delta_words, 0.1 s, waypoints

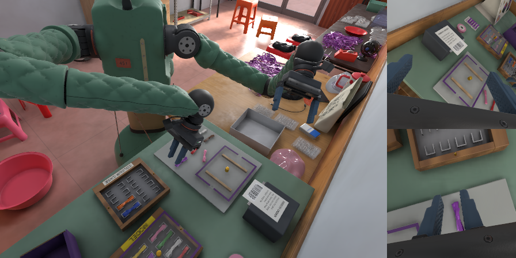R -31 585 408, -34 88 -32, -70 0 72, 26. L 333 421 474, -29 53 -80, -95 -24 18, 110. Camera 655, 4 73 68, 100 -6 0

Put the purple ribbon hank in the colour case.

R right 22 down 18 away 21 tipaway 0 L right 0 tipaway 0
